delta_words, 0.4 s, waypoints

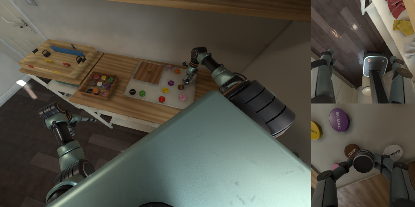R 248 650 563, -8 99 -9, 70 12 70, 45, tips 0 -32 145, 12 31 147, -12 31 147. L -479 678 197, 0 100 0, 82 0 58, 126, tips 0 75 145, 12 -74 147, -12 -74 147. Base. Camera 1574, 0 88 48, 100 0 0

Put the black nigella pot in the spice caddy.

R left 92 up 19 away 31 cw 25 close 15t500510498i500493499m500493499 L left 1 down 1 away 1 B500500500
